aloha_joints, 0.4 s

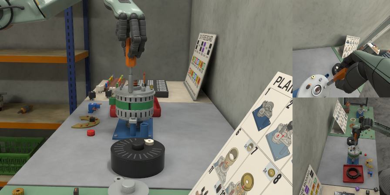R joints 12 18 101 -37 -105 63, 571 -219 256, 0 0 -100, 2 -100 0, 24, tips 19 34 149, 31 76 150, 8 77 150, -13 51 69. Torso joints 817. Base. Camera 238 -950 323, 45 86 -25, 89 -46 2
[0.204, 0.310, 1.758, -0.652, -1.834, 1.097, 0.20, 0.019, 0.034, 0.149, 0.031, 0.076, 0.150, 0.008, 0.077, 0.150, -0.013, 0.051, 0.069, 0.817, 0.000, 0.000, 0.000]

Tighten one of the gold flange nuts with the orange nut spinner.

[0.230, 0.262, 1.829, -0.580, -1.738, 0.910, 0.30, 0.020, 0.029, 0.148, 0.031, 0.083, 0.150, 0.008, 0.083, 0.150, -0.013, 0.049, 0.075, 0.817, 0.000, 0.000, 0.000]
